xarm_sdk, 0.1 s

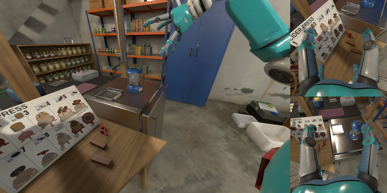R 484 -366 1238, 78 28 -57, -14 -80 -58, 126, tips 0 -72 123, 73 0 123, 0 89 114, -89 0 114. L 462 173 1060, 69 -43 -58, -3 -82 57, 126, tips 0 73 123, 73 0 123, 0 -72 123, -73 0 123. Base. Head -36 30. Camera 149 -53 1230, 70 -51 -50, -59 -81 0
right.set_servo_cartesian([483.9, -366.5, 1237.7, -134.1, -35.7, -40.7])
right.set_gripper_position(850)
right.move_thumb(0.0, -72.3, 123.0)
right.move_index(72.7, 0.0, 123.1)
right.move_middle(0.0, 89.1, 113.8)
right.move_ring(-88.7, 0.0, 113.9)
left.set_servo_cartesian([462.1, 172.7, 1059.8, 135.6, -35.3, 27.6])
left.set_gripper_position(850)
left.move_thumb(0.0, 73.0, 122.7)
left.move_index(73.1, 0.0, 122.8)
left.move_middle(0.0, -72.4, 123.5)
left.move_ring(-73.1, 0.0, 122.9)
base.move(0.0, 0.0, 0.0)
head.move(-36.0, 30.0)

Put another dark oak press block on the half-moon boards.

right.set_servo_cartesian([482.7, -366.5, 1238.2, -134.1, -35.7, -40.7])
right.move_thumb(0.0, -72.4, 123.0)
right.move_index(72.4, 0.0, 123.0)
right.move_middle(0.0, 89.2, 113.8)
right.move_ring(-88.8, 0.0, 113.8)
left.set_servo_cartesian([460.8, 172.9, 1060.1, 135.6, -35.3, 27.6])
left.move_thumb(0.0, 73.0, 122.8)
left.move_index(72.8, 0.0, 123.0)
left.move_middle(0.0, -72.7, 122.9)
left.move_ring(-72.8, 0.0, 123.0)
base.move(36.7, 2.5, -5.5)
head.move(-35.9, 30.0)
